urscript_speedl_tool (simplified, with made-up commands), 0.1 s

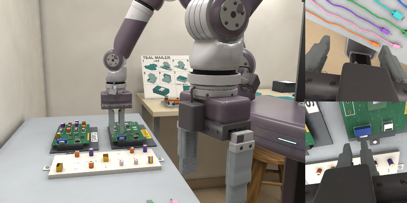R -114 266 895, 0 100 1, 98 0 21, 19. L 82 187 385, 0 100 0, -48 0 88, 94. Base. Camera 319, 0 19 98, 100 0 0

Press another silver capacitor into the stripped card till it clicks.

right: speedl(in_tool([-0.277, -0.007, -0.001, 0.01, 0.00, 0.05]), a=5)
right: rq_move(204)
left: speedl(in_tool([0.000, 0.000, 0.000, 0.00, 0.00, 0.00]), a=5)
left: rq_move(0)
set_base([0.000, 0.000, 0.00])
